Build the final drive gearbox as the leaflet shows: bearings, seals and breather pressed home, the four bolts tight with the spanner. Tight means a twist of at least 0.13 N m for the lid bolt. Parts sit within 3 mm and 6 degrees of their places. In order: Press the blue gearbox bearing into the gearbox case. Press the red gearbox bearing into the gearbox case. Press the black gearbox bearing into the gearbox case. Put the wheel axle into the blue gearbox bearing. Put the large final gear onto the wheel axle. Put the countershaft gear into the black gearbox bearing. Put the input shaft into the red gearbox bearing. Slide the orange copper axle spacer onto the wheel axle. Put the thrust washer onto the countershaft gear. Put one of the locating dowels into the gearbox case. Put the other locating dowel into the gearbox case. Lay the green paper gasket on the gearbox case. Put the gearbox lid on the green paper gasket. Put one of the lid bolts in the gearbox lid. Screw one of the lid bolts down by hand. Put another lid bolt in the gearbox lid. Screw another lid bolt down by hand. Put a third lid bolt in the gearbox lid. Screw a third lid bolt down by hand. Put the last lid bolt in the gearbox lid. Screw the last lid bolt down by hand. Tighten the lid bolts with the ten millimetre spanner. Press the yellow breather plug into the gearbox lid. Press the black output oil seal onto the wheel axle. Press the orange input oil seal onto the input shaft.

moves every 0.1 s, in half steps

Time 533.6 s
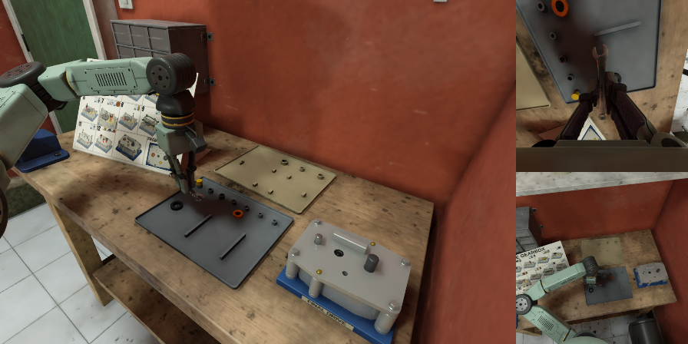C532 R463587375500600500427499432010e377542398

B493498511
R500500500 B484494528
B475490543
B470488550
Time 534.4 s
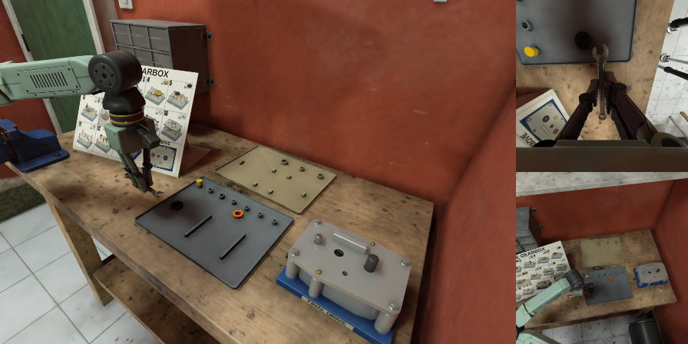C532 R438587375500600500440500420010e349542382

hold
hold
hold
hold
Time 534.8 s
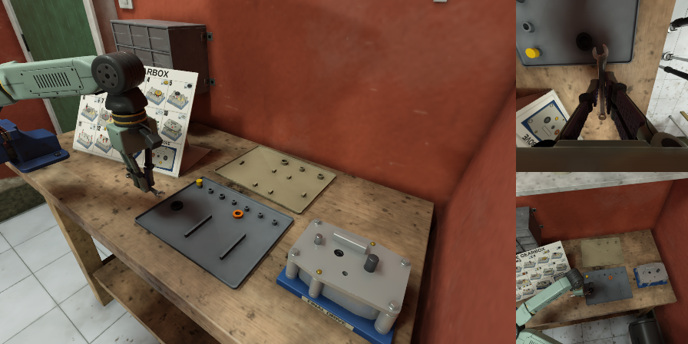C532 R439587375500600499440499420010e350542382

hold
R479504504
R450508509500498500500e444490471
R422510514500496500500e416484450
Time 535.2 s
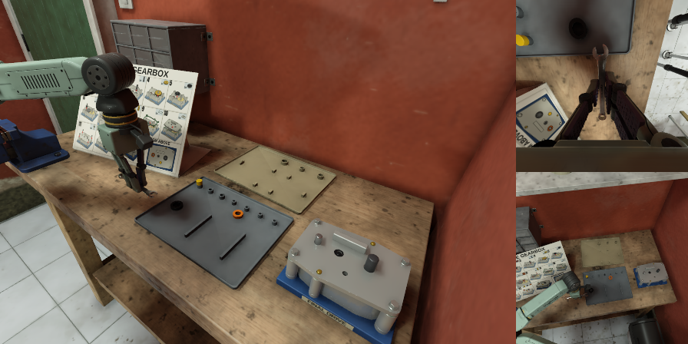C532 R432589376500600500441500419010e345542379

R401512515500496500500e401504437
R389518518500496500500e395528429
R388522519500496500500e403536422
R384518520e404508403
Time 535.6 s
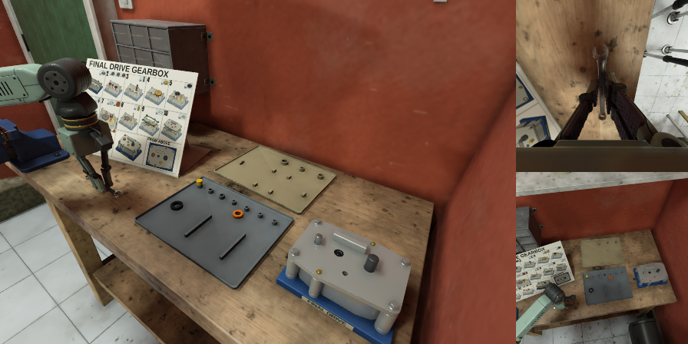C532 R407593380501600500443500418010e322546363

R388512519e423492402
R405516517500498503500e439508420
R429526513e459524443
R463530508e479516470
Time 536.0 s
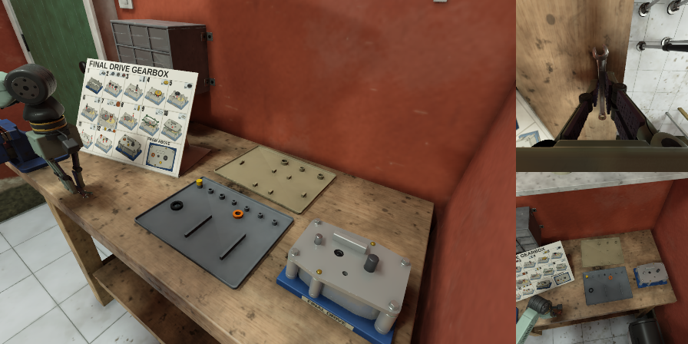C532 R389597383500600499444500417010e308548345

R486528503e493512490
R497516500
R500506500
hold
hold
